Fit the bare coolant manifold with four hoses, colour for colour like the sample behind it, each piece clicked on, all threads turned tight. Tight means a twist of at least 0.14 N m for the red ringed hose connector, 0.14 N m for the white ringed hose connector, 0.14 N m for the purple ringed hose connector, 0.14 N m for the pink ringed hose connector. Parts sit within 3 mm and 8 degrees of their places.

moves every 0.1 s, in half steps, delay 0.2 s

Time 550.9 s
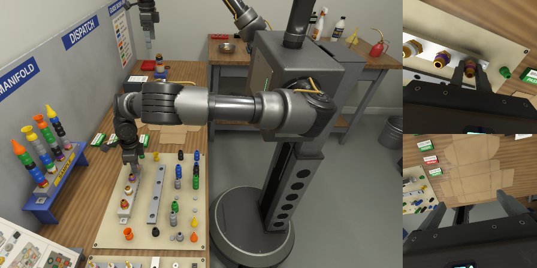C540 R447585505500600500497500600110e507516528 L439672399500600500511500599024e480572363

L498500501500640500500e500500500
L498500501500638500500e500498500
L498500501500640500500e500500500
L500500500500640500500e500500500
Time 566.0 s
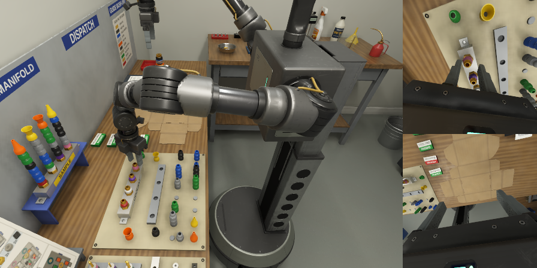C540 R447585506500600500497500600110e507516528 L443659399500600500593500462039e482561359

L609496493499416498500
L611500493500416500500
L611500496500416500500e511504457
L601500497500416500500e509504470
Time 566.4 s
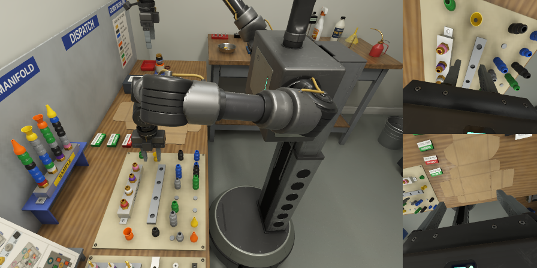C540 R447585505500600500497500600110e507516528 L462658398500600500599500515039e484561348

L588502497500416497500e506502482
L563510497502416499500e501514486
L540518498500418497500e498518494
L517516499499444498500e496516498
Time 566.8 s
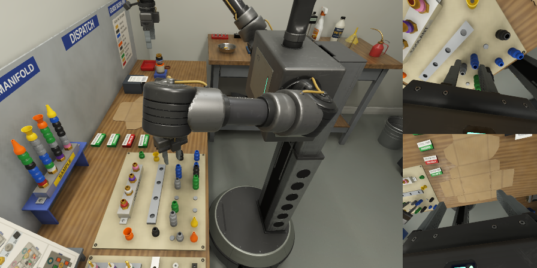C540 R447585506500600500497500600110e507516528 L479658397499600500577500564039e486562343

L506508501499472498500
hold
hold
hold
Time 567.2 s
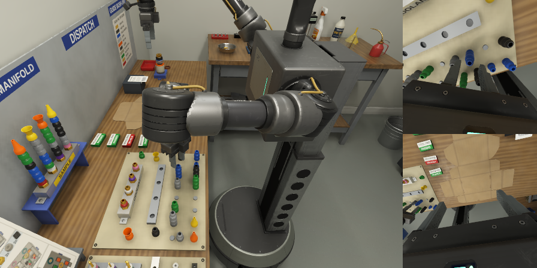C540 R447585506500600500497500600110e507516528 L481660397500600500558500581039e485564343

L502524499
L500550497501502502500
L500576497
L499582498
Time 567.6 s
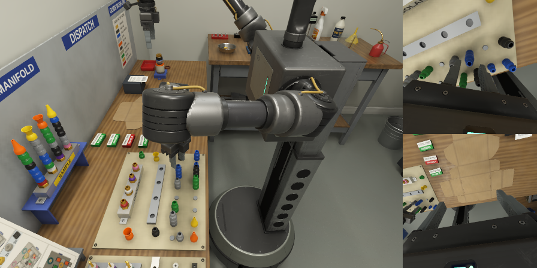C540 R447585506500600500497500600110e507516528 L482664397500600500559500581039e484567343

L500576500
L500560500
L501538502
L500518500
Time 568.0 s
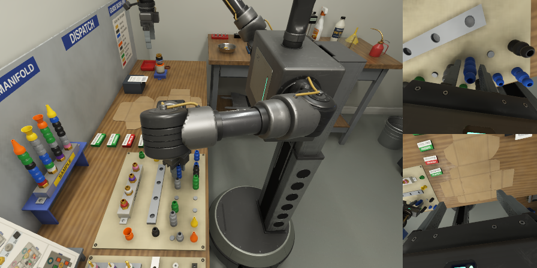C540 R447585506500600500497500600110e507516528 L481678397500600500559500581039e483579344

hold
L500502500
hold
L500500500500500500479
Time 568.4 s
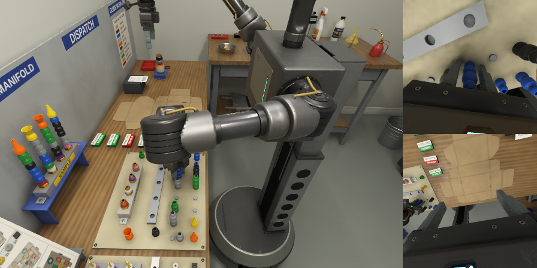C540 R447585506500600500497500600110e507516528 L481680397500600500559500581039e483581344

hold
hold
hold
hold
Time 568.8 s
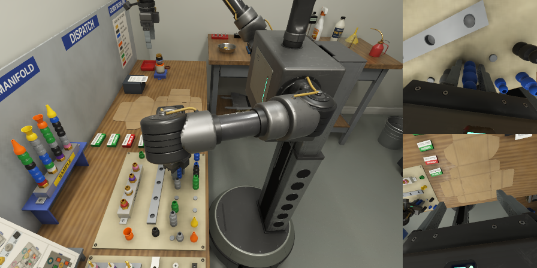C540 R447585506500600500497500600110e507516528 L481680397500600500559500581024e483581344

hold
hold
L500500500500500500490
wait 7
L503502500
hold
hold
L500502500
hold
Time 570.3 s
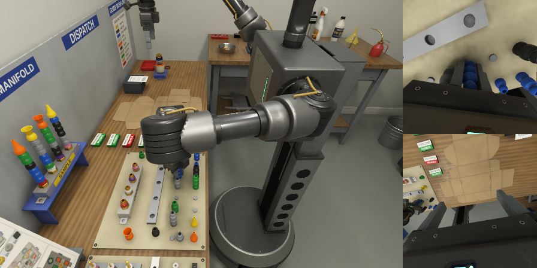C540 R447585506500600500497500600110e507516528 L481680397500600500559500581024e483581344

L497494497
L493480495
L479464481
L459456464e514456467
L440454443
L427460434
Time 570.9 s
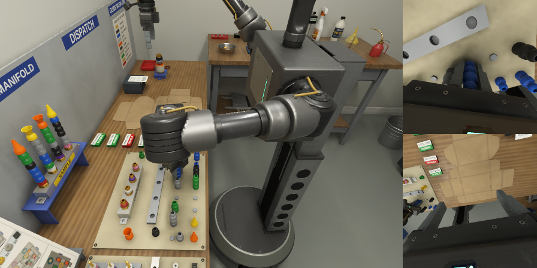C540 R447585506500600500497500600110e507516528 L479676395500600500559500581024e484576341

L422464427
L420466426
L422464427
L423464429
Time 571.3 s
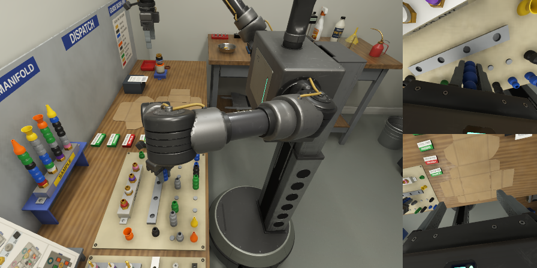C540 R447585505500600500497500600110e507516528 L466669383500600500559500581024e488570333

L420464429
L420466429
L425474432
L435486440e495490512
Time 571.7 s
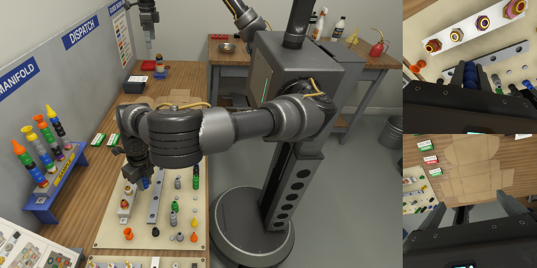C540 R447585506500600500497500600110e507516528 L451662369500600500559500581024e490567330

L450500456
L471512475
L490518491
hold
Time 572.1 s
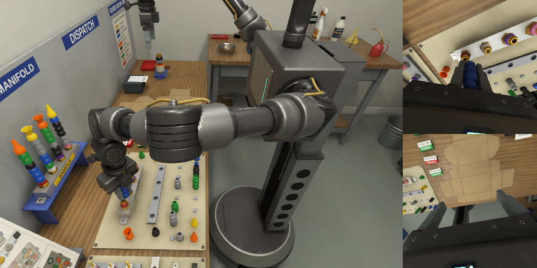C540 R447585505500600500497500600110e507516528 L439660359500600500559500581024e489567332

L500504500
hold
hold
L501514502
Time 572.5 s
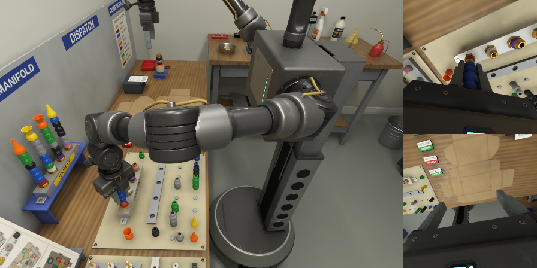C540 R447585506500600500497500600110e507516528 L438662358500600500559500581024e489568332

L501528502
L500536500
L497534500
L500530500
L500534500
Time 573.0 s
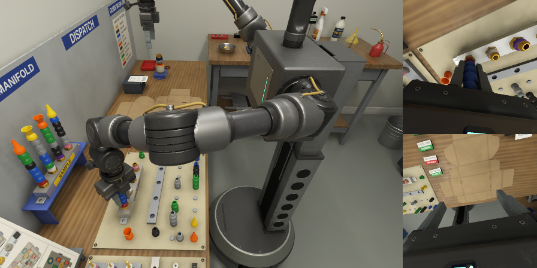C540 R447585506500600500497500600110e507516528 L438666358500600500559500581024e488571333

L500536500
L500534500
L500518500
L500500500
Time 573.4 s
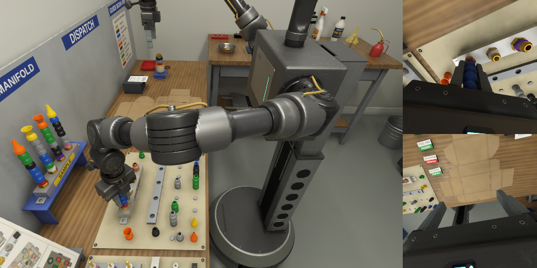C540 R448585506500600500497500600110e507516528 L438666358499600500559501581024e488571333

L500498500
L500496500
hold
hold
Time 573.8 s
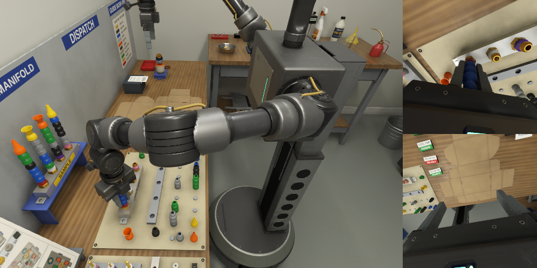C540 R447585505500600500497500600110e507516528 L438666358500600500559500581024e488571332

hold
L498498501
L498500501500500500512
hold
hold
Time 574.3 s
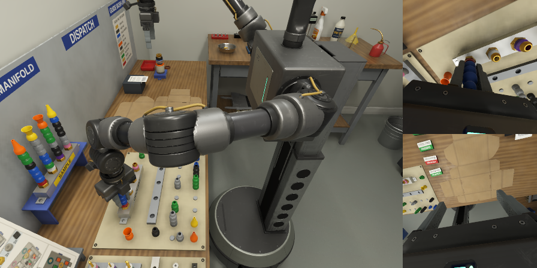C540 R447585506500600500497500600110e507516528 L438666358500600500559500581024e488571333

hold
L502498499
L503480500
L503454500500498500500
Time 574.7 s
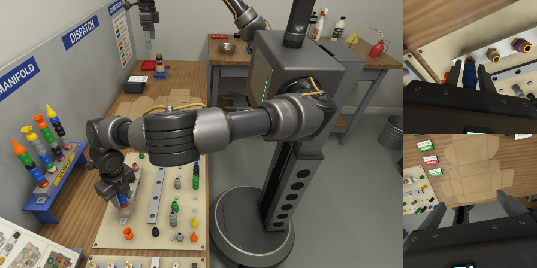C540 R447585506500600500497500600110e507516528 L438666358500600500559500581036e488571333

L501422502500492500500
L500400503500484500503
L499390508500480500500
L501400523500480500500
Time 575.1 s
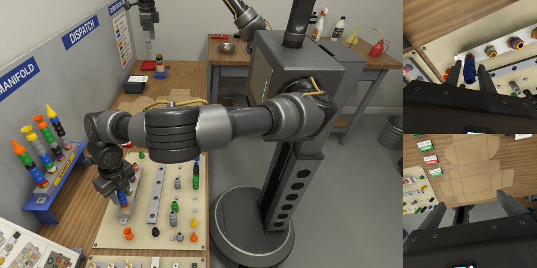C540 R447585505500600500497500600110e507516528 L438657358500600500557500583036e490563332

L502444556499480498500
L500494588499480498500
L500528609500478497500e469508570
L498536613500478500500e472506575
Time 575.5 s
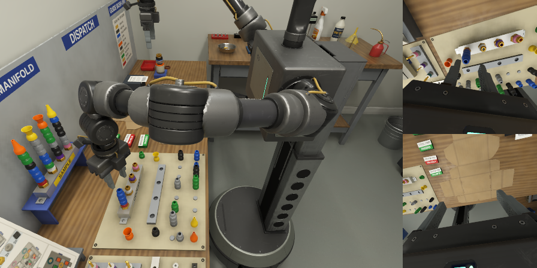C540 R447585505500600500497500600110e507516528 L438641365500600500545500589039e489557337

L499536612500480500500e471514578
L504536611500480500500e473524577
L504536611501480502500
L501536611501480502500
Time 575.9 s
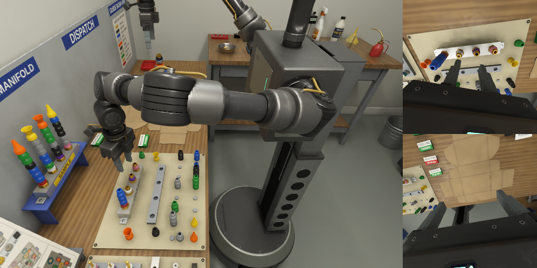C540 R447585506500600500497500600110e507516528 L438648386500600499532500595039e484560352

L499536612501480502500
L499534612500478500500
L501530601500478500500
L500528588500480500500
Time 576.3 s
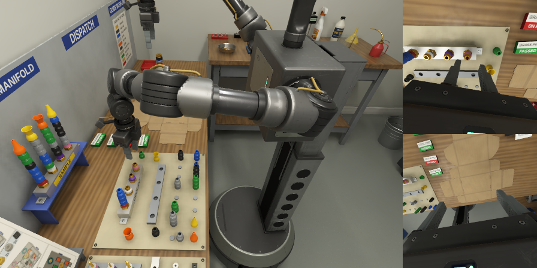C540 R447585505500600500497500600110e507516528 L439655407500600500519500598039e480566368

L501522564500480500500
L500514544501482502500
L501506523501486502500
hold
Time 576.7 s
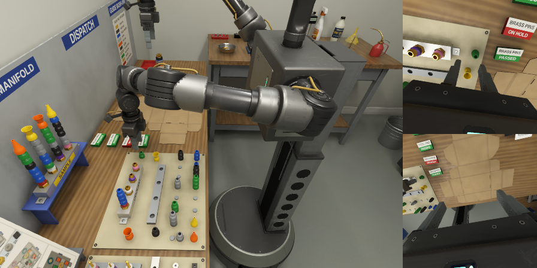C540 R447585506500600500497500600110e507516528 L439660422500600500506500600039e479571381

hold
hold
hold
L500524500
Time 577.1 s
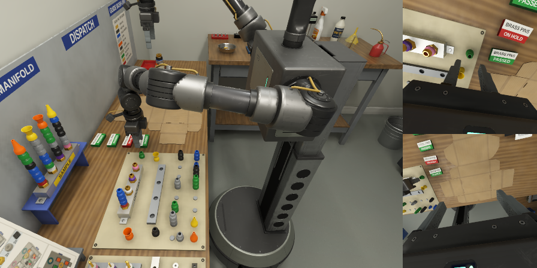C540 R447585506500600500497500600110e507516528 L439660424500600500501500600039e479572382

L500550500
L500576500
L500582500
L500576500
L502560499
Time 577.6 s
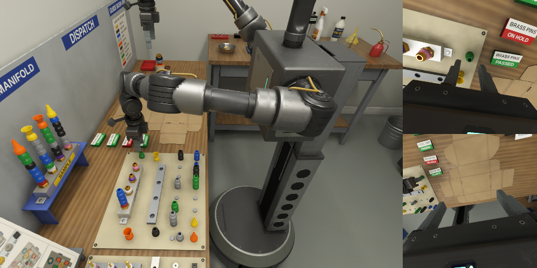C540 R447585506500600500497500600110e507516528 L439670424500600500501500600039e479580383

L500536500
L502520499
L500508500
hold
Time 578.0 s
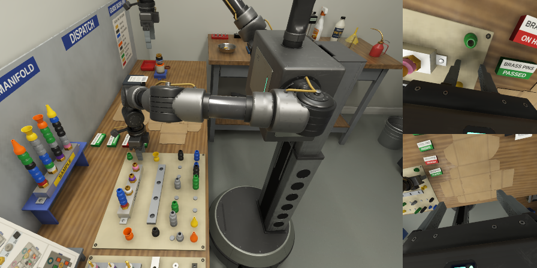C540 R447585506500600500497500600110e507516528 L439680424500600500501500600039e479586385

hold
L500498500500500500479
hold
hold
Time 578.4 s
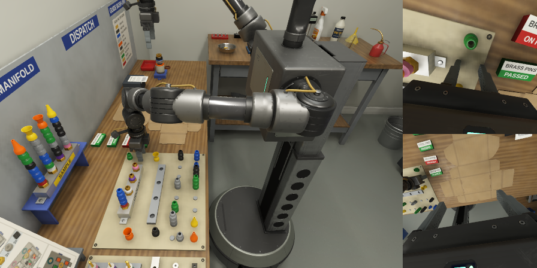C540 R447585506500600500497500600110e507516528 L439681424500600500501500600039e479586385

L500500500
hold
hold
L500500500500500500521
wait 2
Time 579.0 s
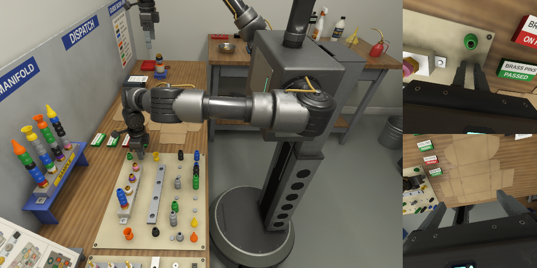C540 R447585506500600500497500600110e507516528 L439681424500600500501500600018e479586385

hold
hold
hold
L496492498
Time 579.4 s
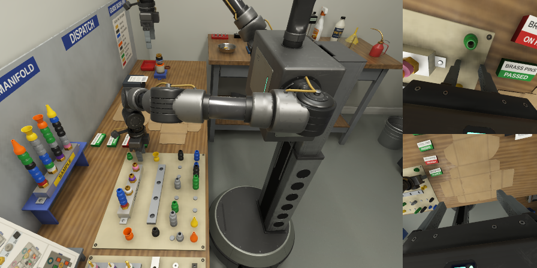C540 R447585506500600500497500600110e507516528 L439681424500600500501500600039e479586385

L487476497
L472454495
L461434494
L452422493
L455426493
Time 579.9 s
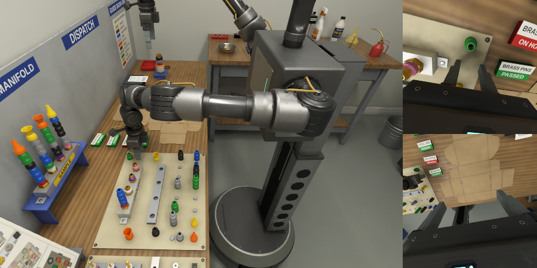C540 R447585506500600500497500600110e507516528 L435675423500600500501500600039e479582387

L464440494
L474456493
L483472496
hold
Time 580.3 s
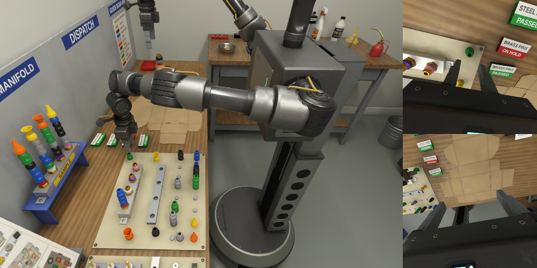C540 R447585506500600500497500600110e507516528 L428662422500600500501500600039e481577394

hold
hold
hold
L500524500
L500550500
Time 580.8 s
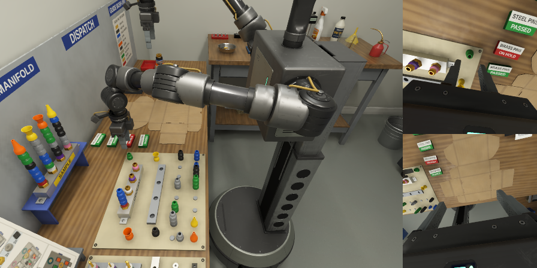C540 R447585506500600500497500600110e507516528 L426660422500600500501500600039e481577395

L500576500
L498582501
L500576500
L500560500
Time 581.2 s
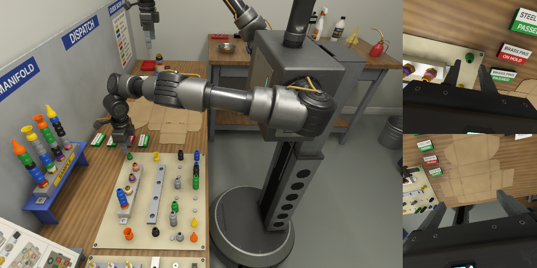C540 R447585506500600500497500600110e507516528 L426672422500600500501500600039e482585397

L500538500
L500520500
L500506500
hold
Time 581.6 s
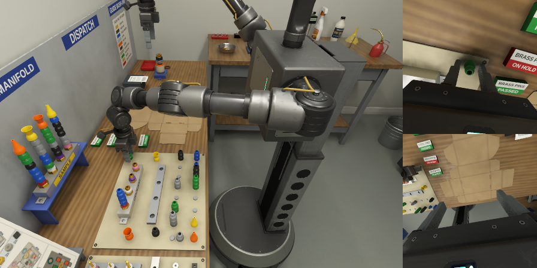C540 R447585506500600500497500600110e507516528 L426680422500600500501500600039e483592400

hold
L500502500500500500479
hold
hold
hold
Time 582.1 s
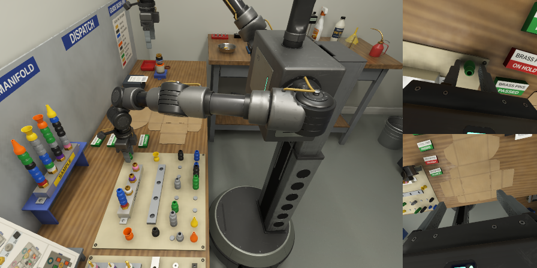C540 R447585506500600500497500600110e507516528 L426680422500600500501500600039e483592399

hold
hold
L500500500500500500492
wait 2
L499484498
L500462497
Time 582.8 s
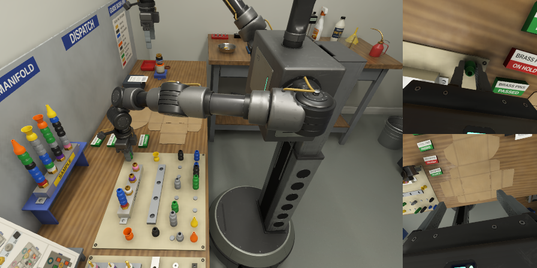C540 R447585506500600500497500600110e507516528 L426680422500600500501500600024e483592400

L501430494
L505414488
L511412463
L519428432
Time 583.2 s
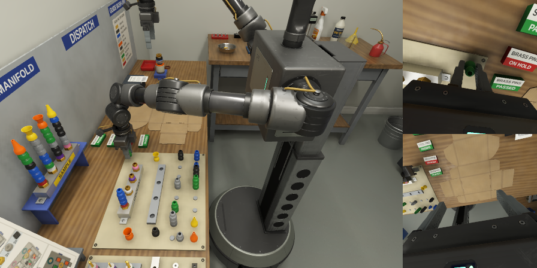C540 R447585506500600500497500600110e507516528 L426672422499600500502500600024e481583395

L525454404
L529480390
L530494386e506472376
L529498388
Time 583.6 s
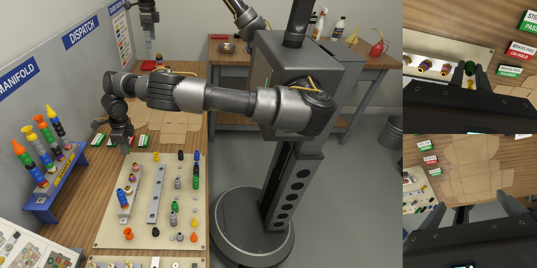C540 R447585506500600500497500600110e507516528 L429660409499600500502500600024e479573372

L529496388
L530498389
L526500400
L522506414
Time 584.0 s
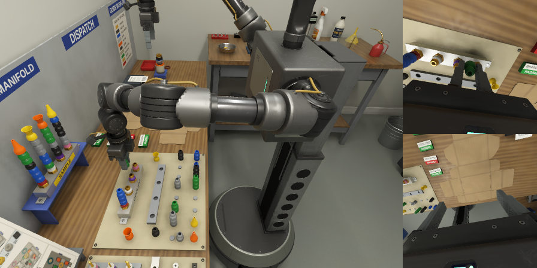C540 R447585506500600500497500600110e507516528 L435660387499600500502500600024e482569350

L514510442
L509512470499500498500
L504510489
hold
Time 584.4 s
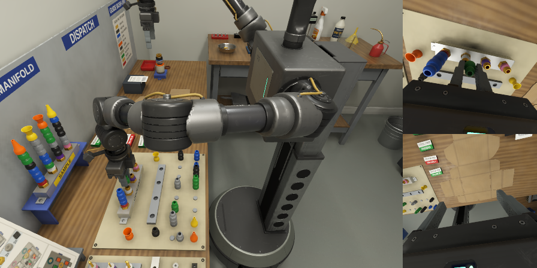C540 R447585505500600500497500600110e507516528 L438661373500600501501499600024e485569340

hold
hold
L500514500500500500490
L500528500
